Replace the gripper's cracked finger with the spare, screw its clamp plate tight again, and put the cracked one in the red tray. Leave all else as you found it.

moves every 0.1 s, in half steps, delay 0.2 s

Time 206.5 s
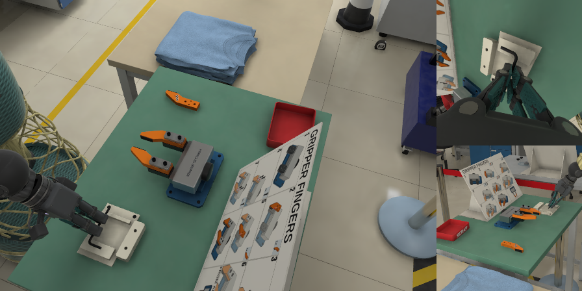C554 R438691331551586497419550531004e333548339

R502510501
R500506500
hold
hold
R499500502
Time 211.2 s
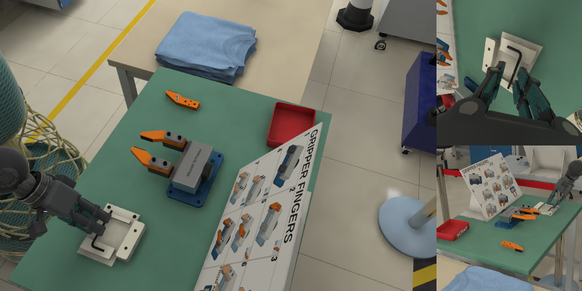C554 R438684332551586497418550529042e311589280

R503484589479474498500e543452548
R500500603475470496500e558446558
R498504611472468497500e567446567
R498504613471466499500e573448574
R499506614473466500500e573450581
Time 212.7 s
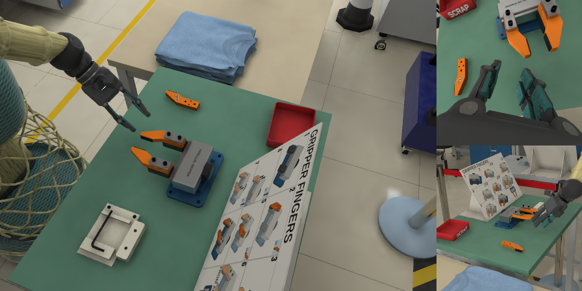C554 R455682407561577481437532429042e363561346

R582502574470472501500e557518591
R578504572471472504500e551522586
R574504566474474503500e546524579
R562502555477480502500e538524563
R544500537484484501500
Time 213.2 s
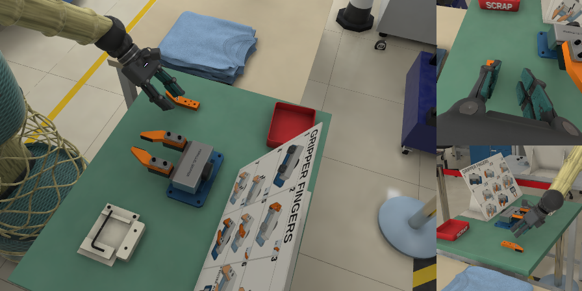C554 R477683426564574476458508410042e378566371

R526500520491490500500
hold
hold
hold
hold
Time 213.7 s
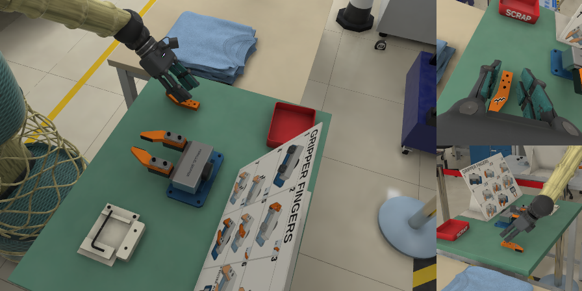C554 R483683432565572475465500406042e382569377

hold
hold
R499500497
hold
hold
hold
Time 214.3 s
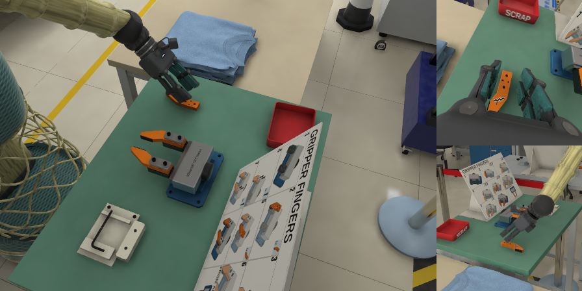C554 R483683431565572475465500406042e382569377

R499506502
R499516502
R501524503
R501524503
R499524502
R497522501
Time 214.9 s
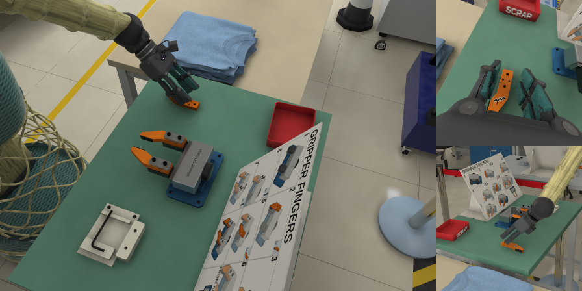C554 R483687431565572475465500407042e383570378

R499518502e509510500
R500512500
hold
hold
R499498502500500500460
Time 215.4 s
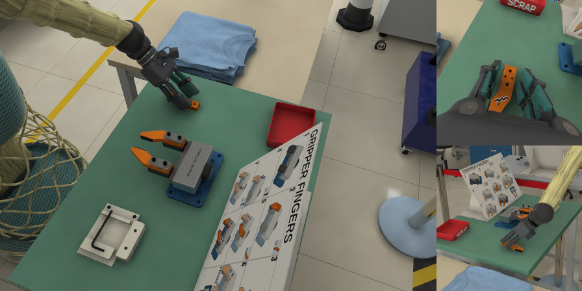C554 R483692431565572475465500406042e385572379

R500500500500500500460
R500500500500500500460
hold
hold
R500500500500500500464
hold
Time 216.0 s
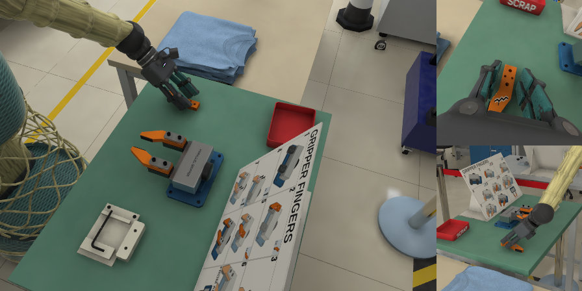C554 R483692432565572475465500406026e385572379

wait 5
R499500502
hold
hold
hold
Re507508486
Re520522461
Re526534444
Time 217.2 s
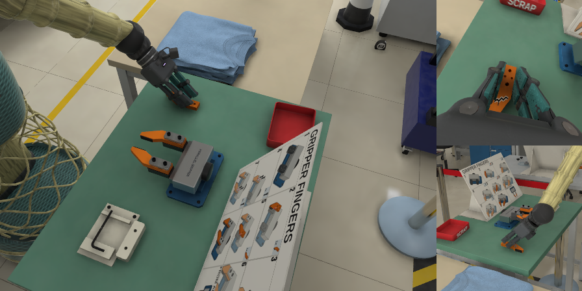C554 R483692432565572475465500406025e386573378

Re527542442
R501500503e527544442
Re526546444
Re525550445
Re524552447
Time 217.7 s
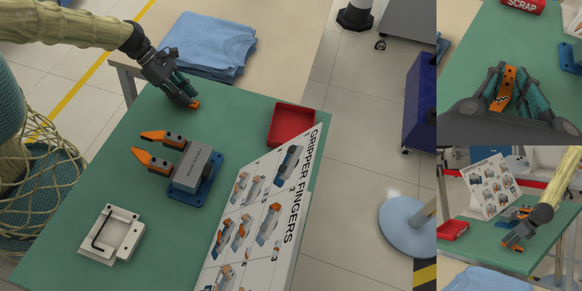C554 R483692432565572475465500406025e393583363

Re522552451
Re522554455
Re522556455
R499500502e520558459
R500494500e514546467
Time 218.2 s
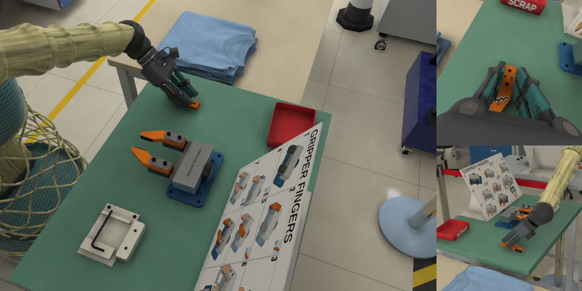C554 R483692432565572475465500406025e399598350

R504480497e503516481
R519470489500506500500e497496496
R547468477502516501500e502498510
R575474466502522501500e509506518
R590478462500522500500e517514524
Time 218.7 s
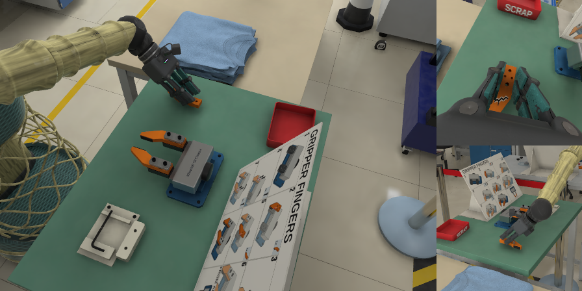C554 R488686429563572472460500409025e400603346

R595482467498518499500e522522531
R603486473498514499500e525528535
R605492478501510498500e527532540
R606492479501508498500e528536543
R606492481499508497500e528542547
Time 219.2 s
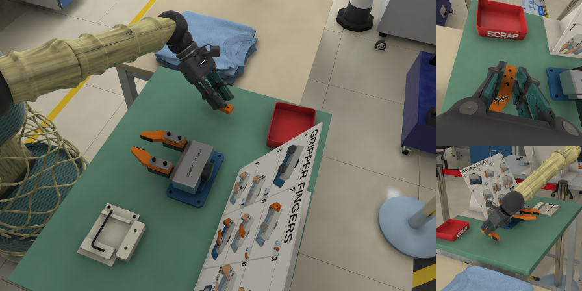C554 R514682420557573462445500416025e406609354

R607492482499508497500e529546555
R607492482499506497500e531550564
R606490481497506496500e529552572
R601492481498506495500e529558581
R590494485498506495500e524560586
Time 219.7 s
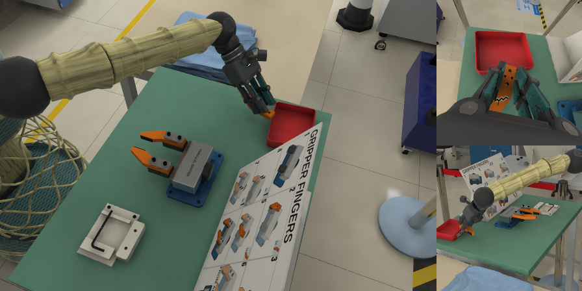C554 R543680414553573458439499421025e415623371

R580494488498504495500e521562593
R562492493497504496500e513558591
R545494495e507554580
R524496496e505534545
R507500499499500497500
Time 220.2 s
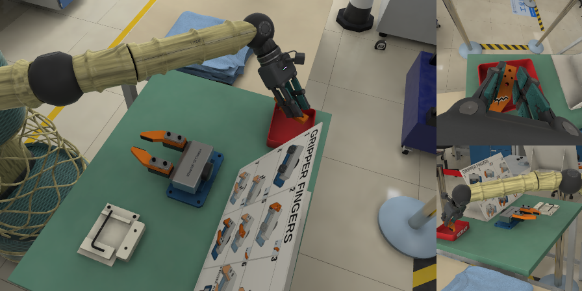C554 R562678411552573455435500424025e420639395

hold
hold
hold
hold
R500508496
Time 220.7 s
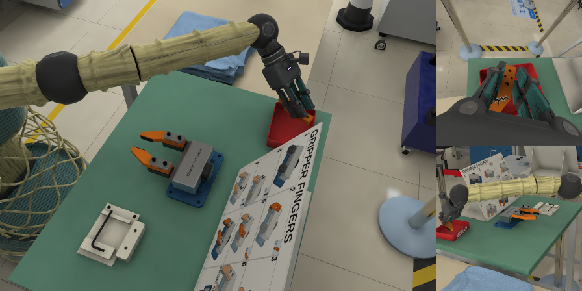C554 R563678410553572455435500424025e420641396

R500518491
R501526489
R502528492
R502530496
R501530498
